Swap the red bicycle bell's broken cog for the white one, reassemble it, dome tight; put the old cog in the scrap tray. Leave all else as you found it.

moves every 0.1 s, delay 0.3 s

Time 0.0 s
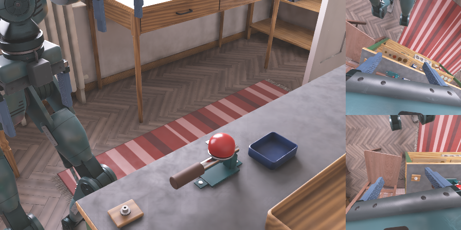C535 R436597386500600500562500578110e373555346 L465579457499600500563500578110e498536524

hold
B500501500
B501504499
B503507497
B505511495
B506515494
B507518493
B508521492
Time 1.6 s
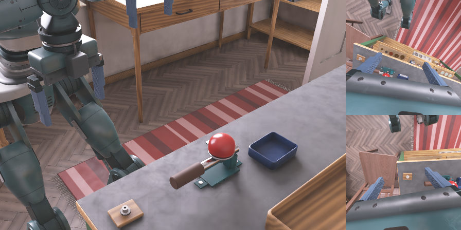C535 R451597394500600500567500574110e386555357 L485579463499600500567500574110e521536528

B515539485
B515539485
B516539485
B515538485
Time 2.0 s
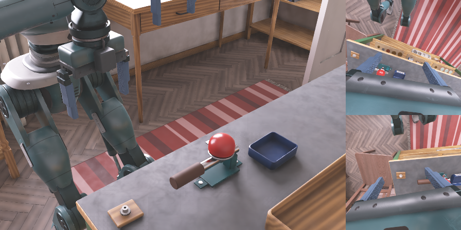C535 R463597399500600500570500572110e396555365 L499579467499600500570500571110e538536530

B515537485
B515537486
B514535487
B513534487
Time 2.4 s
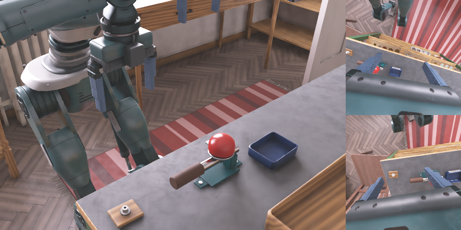C535 R475597404500600500573500568110e407555373 L515579470499600500573500568110e556536532

B512532488
B511529489
B510526490
B509522491
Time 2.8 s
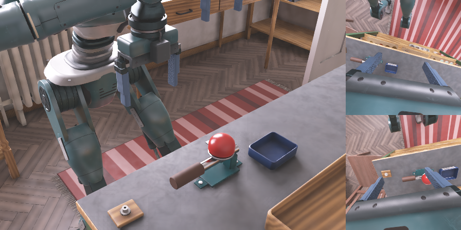C535 R487597409500600500576500565110e417555380 L529579473499600500576500565110e573536533

B508519492
B507517493
B505514495
B503510497
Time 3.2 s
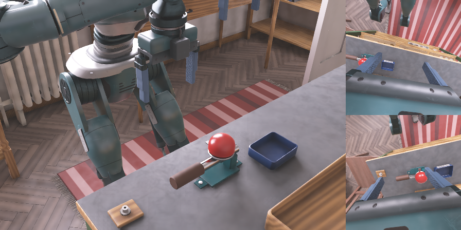C535 R495597411500600500578500563110e425555385 L539579474499600500578500562110e585536533

B502506498
hold
hold
hold
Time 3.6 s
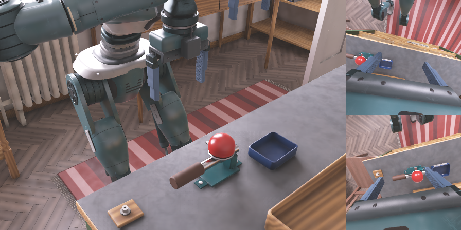C535 R500597413500600500579500562110e430555388 L545579475499600500579500561110e592536533

hold
hold
R508507497500513500464
R517514493500526500500
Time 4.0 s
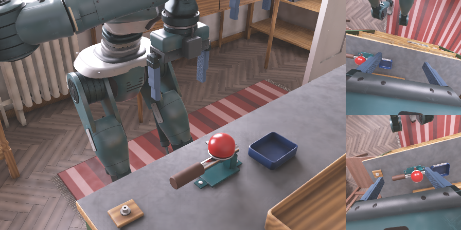C535 R500597413500600500579500562110e430555388 L545579475499600500579500561110e593536533

R522519491500533500500
R523519491500534500500
R523519491500535500500
R523519490500536500500
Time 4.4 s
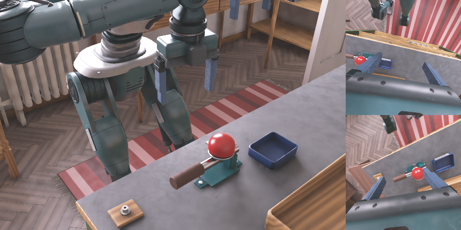C535 R505601411500600500591500541096e433557388 L545579475499600500579500561110e593536533

R523519490499536500500
R523519491499535500500
R521517492500532499500
R517515493500527499500
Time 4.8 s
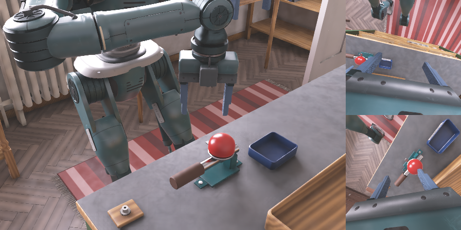C535 R515609407499600501599501489074e441560389 L545579475500600500579500561110e593536533

R509509496500515500500
R503502499500505500500
hold
R500499500
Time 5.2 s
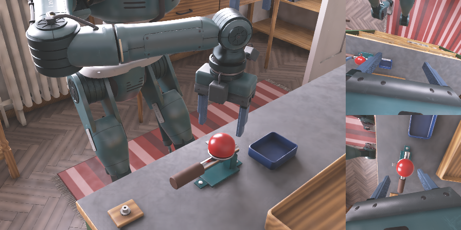C535 R523616404500600500586501448074e448564391 L545579475500600500579500561110e593536533

R501501500
R502508499
R502516499
R501522500
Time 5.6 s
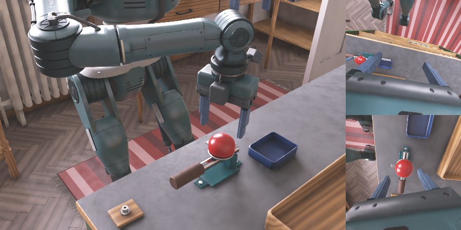C535 R523616403500600500585500447074e449564391 L545579475499600500579500561110e593536533

R500524500
R500521500
R500515500
R500507500
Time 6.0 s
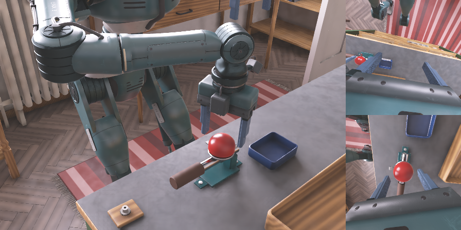C535 R524623403500600501585501447074e449567391 L545579475499600500579500561110e593536533

hold
R500500500
hold
R500500500500500500460
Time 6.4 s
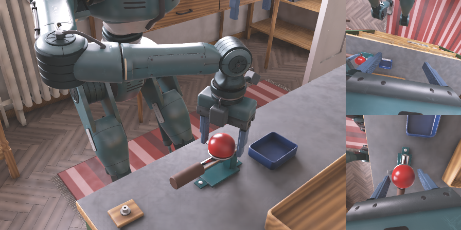C535 R524629403500600501585500447074e449570392 L545579475499600500579500561110e593536533

R500500500500500500460
R500500500500500500460
R500500500500500500460
R500500500499500500490
R500500500499500500490
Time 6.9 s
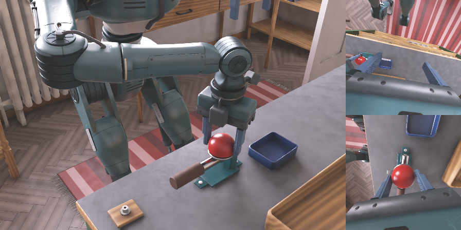C535 R524629403500600501585500447059e449570392 L545579475499600500579500561110e593536533

R500500500500496500490
R500500500500477500500
R500500500500456500500
R500499500500446500500
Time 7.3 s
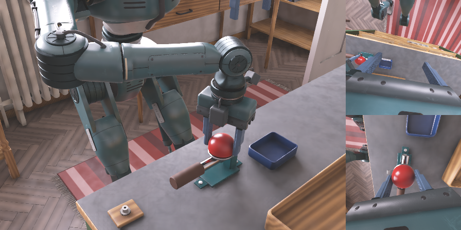C535 R524629403500600500585500447058e449570392 L545579475499600500579500561110e593536533

R500499500501444500500
R500499500501444500500
R500499500500444500500
R500499500500444500500
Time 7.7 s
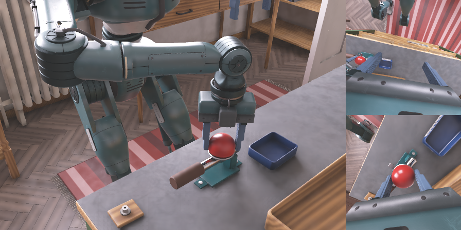C535 R524629403500600500600500507058e449569392 L546579475499600500579500561110e593536533

R500498500500444500500
R500498500500445500500
R500498500501448500500
R500498500501467500500
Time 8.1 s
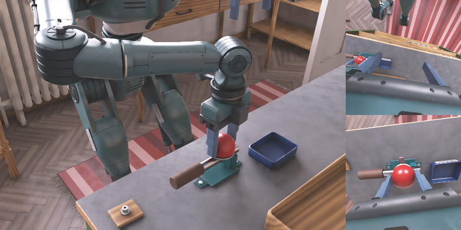C535 R524629403500600500562500578058e449568392 L545579475499600500579500561110e593536533

R500498500500488500500
hold
hold
R500498500500500500510
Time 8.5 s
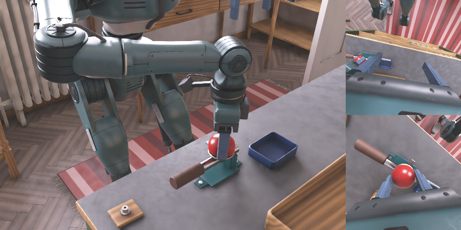C535 R524629403500600500507500600058e449567392 L546579475499600500579500561110e593536533

R500498500500500500508
hold
hold
R500501500501512500500
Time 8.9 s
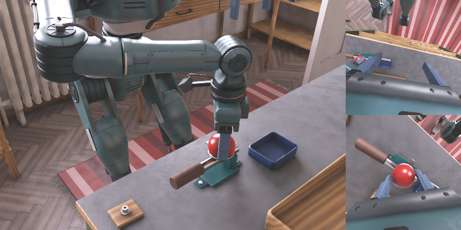C535 R524628403500600500507500600067e449567392 L545579475499600500579500561110e593536533

R500501500500535500500
R500501500500551500500
R500500501500556500500e500499500
R500500500500556500500
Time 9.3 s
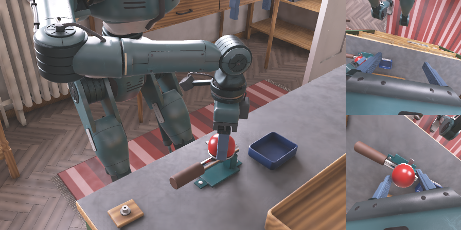C535 R524628403500600500520500598068e449567392 L545579475499600500579500561110e593536533

R500500500500556500500
R500501500500556500500
R500500500500556500500
R500500500500556500500
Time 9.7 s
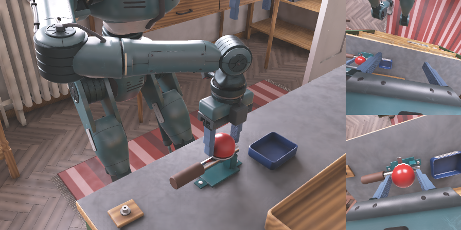C535 R524628403500600500585500552066e449567392 L545579475499600500579500561110e593536533

R500500500500556500500
R500500500500557500500
R500500500500557500500
R500501500499556500500
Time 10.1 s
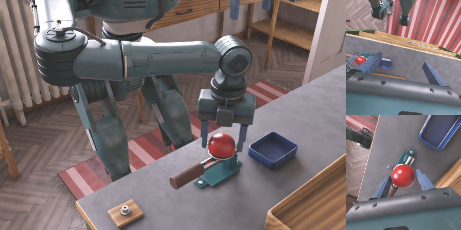C535 R524628403500600500596500472066e449569392 L545579475499600500579500561110e593536533

R500501500499556500500
R500500500500556500500
R500500500500557500500
R500500500500556500500
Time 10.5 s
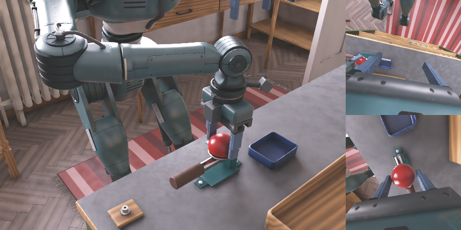C535 R524628403500600500543500410066e449570392 L545579475499600500579500561110e593536533

R500500500500556500500
R500500500500556500500
R500500500500557500500
R500500500500557500500
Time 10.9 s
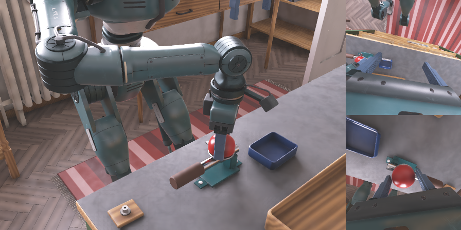C535 R524628403500600500462500407066e449572392 L545579475499600500579500561110e593536533

R500500500499557500500e500501500
R500500500499557500500
R500500500500556500500
R500501500500556500500
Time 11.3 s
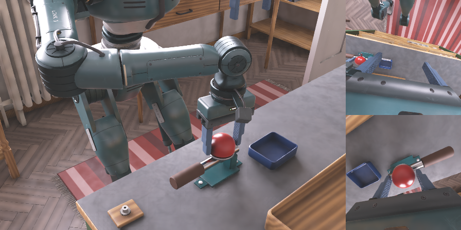C535 R524628403500600500406500466066e449574393 L545579475499600500579500561110e593536533

R500500500500557500500
R500500500500557500500
R500500500500557500500
R500501500500544500500
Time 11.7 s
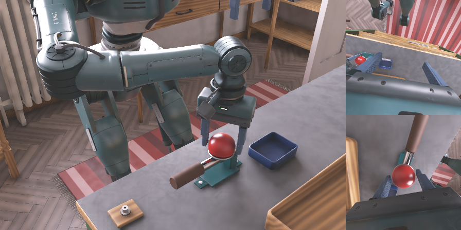C535 R524628403500600500411500546066e449576393 L545579475499600500579500561110e593536533

R500501500500521500500
hold
hold
R500500500500500500460
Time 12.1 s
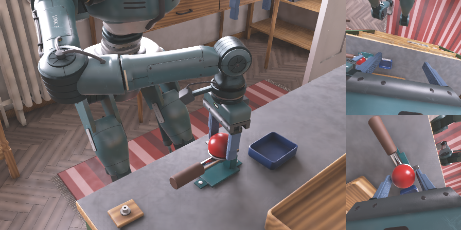C535 R524629403500600500463500593066e449579394 L545579475499600500579500561110e593536533

R500500500500500500460
R500500500500500500460
R500499500500500500490
R500499500500496500490
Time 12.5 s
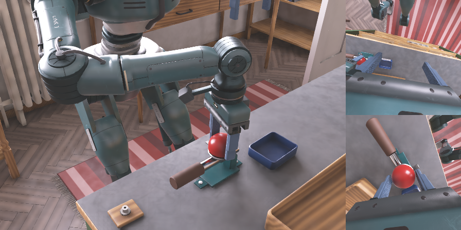C535 R524629403500600500464500593059e449579394 L545579475499600500579500561110e593536533

R500499500500477500490
R500499500500456500500
R500499500500446500500
R500499500500444500500
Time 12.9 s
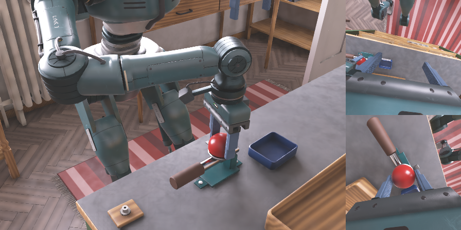C535 R524629403500600500459500591058e449579394 L545579475499600500579500561110e593536533

R500499500500443500500
R500499500500443500500
R500499500500444500500
R500499500500443500500
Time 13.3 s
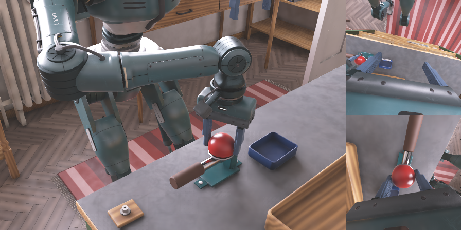C535 R524629403500600500406500535058e449576393 L545579475499600500579500561110e593536533

R500499500500444501500
R500499500500444501500
R500499500500444500500
R500498500500444500500
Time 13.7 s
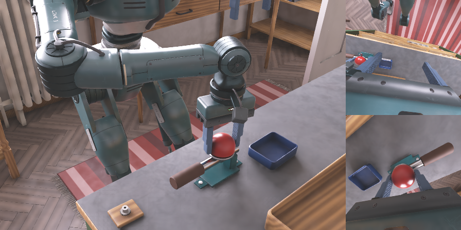C535 R524629403500600500412500453058e449574393 L545579475499600500579500561110e593536533

R500498500500443501500
R500498500500444500500
R500498500500443500500
R500498500500443500500
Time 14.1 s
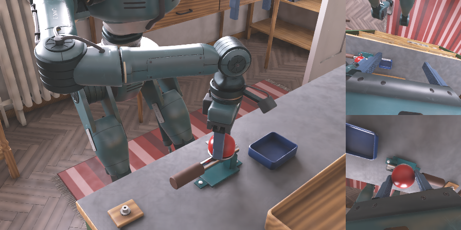C535 R524629403500600500475500403058e449572392 L546579475499600500579500561110e593536533

R500498500500444500500
R500498500500444500500
R500498500500443500500
R500498500500443500500
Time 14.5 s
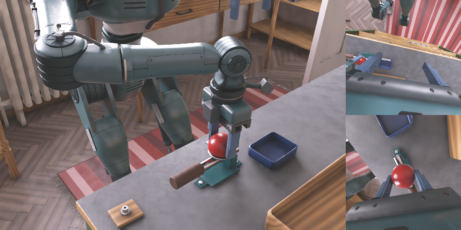C535 R524629403500600500555500416058e449571392 L546579475499600500579500561110e593536533

R500498500500444500500
R500498500500444500500
R500498501500444500500
R500498501500443500500
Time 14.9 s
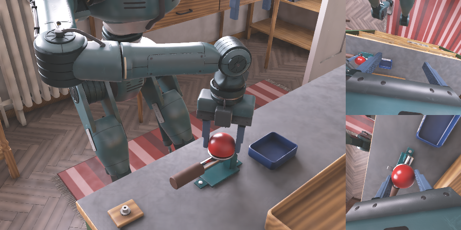C535 R524629403500600500599500485058e449569392 L546579475499600500579500561110e593536533

R500497500500444500500
R500497500500444501500
R500497500500443501500
R500497500500447500500
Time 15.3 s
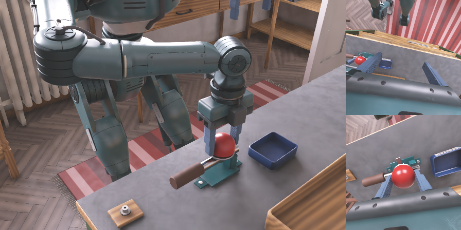C535 R524629403500600500578500563058e449568392 L546579475499600500579500561110e593536533

R500497500500466500500
R500497500500488500500
hold
hold
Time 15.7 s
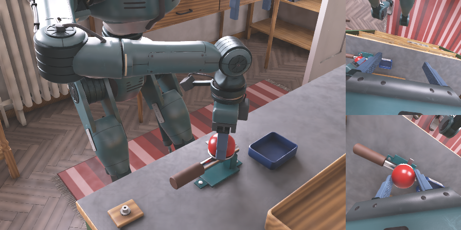C535 R524628403500600500511500599058e449567392 L546579475499600500579500561110e593536533

R500497500500500500510
R500497500500500500508
hold
hold
R499502500500504500500
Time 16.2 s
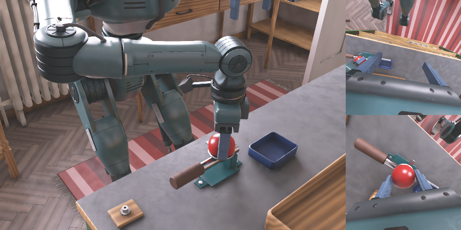C535 R524628403500600500507500600061e449567391 L546579475499600500579500561110e593536533

R499501501500523500500
R500501501500544500500
R500500500500555500500
R500500500500556500500
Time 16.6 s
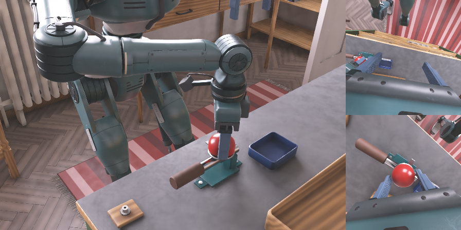C535 R524628403500600500509500600066e449566391 L545579475499600500579500561110e593536533

R500500500500557500500e500499500
R500501500500557500500
R500500500500556500500
R500501500500556500500
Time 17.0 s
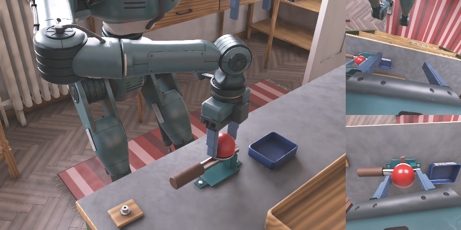C535 R524628403500600500572500569066e449568392 L545579475499600500579500561110e593536533

R500500500500556500500
R500500500500556500500
R500500500500557500500
R500500500500556500500
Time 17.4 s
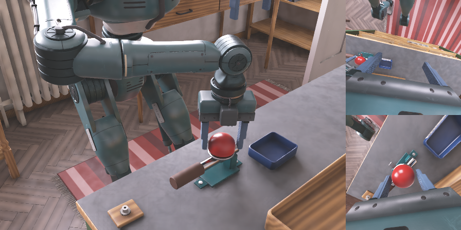C535 R524628403500600500600500492066e449568392 L545579475499600500579500561110e593536533

R500500500500556500500
R500500500500557500500
R500500500499556500500
R500500500499556500500
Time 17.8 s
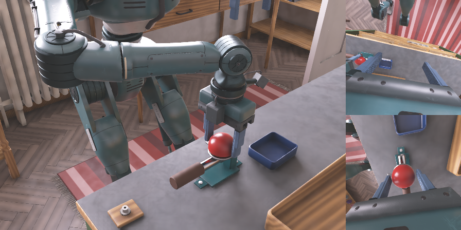C535 R524628403500600500561500421066e449570392 L545579475499600500579500561110e593536533

R500501500500557500500
R500501500500557500500
R500500500500557500500
R500500500500556500500
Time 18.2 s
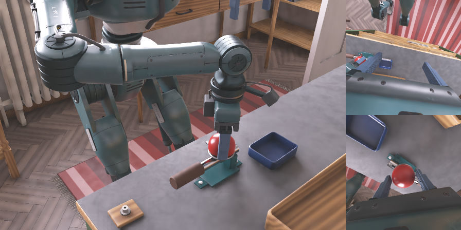C535 R524628403500600500482500402066e449571392 L545579475499600500579500561110e593536533

R500500500500556500500
R500500500500556500500e500501500
R500500500500557500500
R500500499499556500500
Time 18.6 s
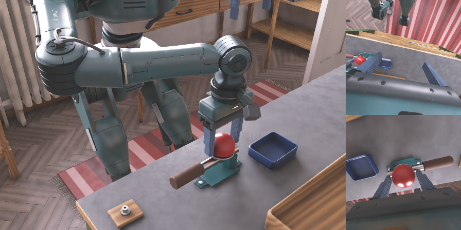C535 R524628403500600500415500448066e449574393 L545579475499600500579500561110e593536533

R500500500500556501500
R500500500500557500500
R499501500500557500500
R499500500500553500500
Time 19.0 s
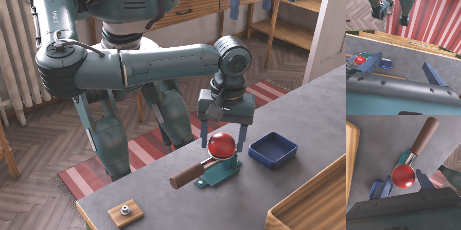C535 R524628403500600500404500527066e449575393 L545579475499600500579500561110e593536533

R500500500500533500500
R501500500500512500500
hold
R500500500
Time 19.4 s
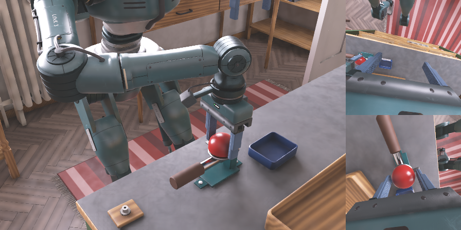C535 R524628403500600500454500589066e449578393 L545579475499600500579500561110e593536533

R500500500500500500460
R500500500500500500460
R500500500500500500460
R500500500500500500460
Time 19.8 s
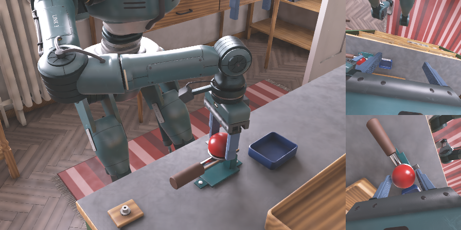C535 R524628403500600500464500593066e449578394 L545579475499600500579500561110e593536533

R500500500500496500490
R500500500500476500490
R500500500500456500490
R500500500500446500500
